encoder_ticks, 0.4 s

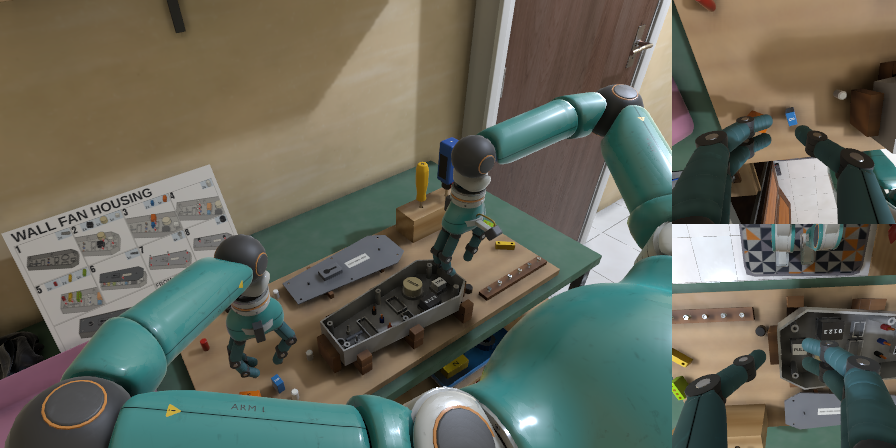R joints 125 68 -80 126 107 -84 -6, 394 -119 132, 0 2 -100, -1 100 2, 39, tips 0 -29 145, 12 28 147, -12 28 147. L joints 142 94 -114 123 -76 77 -50, 425 299 102, 0 2 -100, -20 -98 -2, 25, tips 0 21 145, 12 -21 146, -12 -21 146. Torso joints 381. Base. Camera -51 397 736, 70 -38 -60, -53 -85 -7
3475,2827,1142,3481,3268,1088,1977,39,0,-29,145,12,28,147,-12,28,147,3659,3114,753,3451,1185,2921,1482,25,0,21,145,12,-21,146,-12,-21,146,381,0,0,2048

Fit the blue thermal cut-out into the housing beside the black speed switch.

3445,3021,1180,3478,3304,1025,1796,39,0,-28,145,12,27,147,-12,28,147,3607,3077,746,3462,1141,2864,1480,17,0,19,145,12,-18,147,-12,-19,146,381,0,0,2048
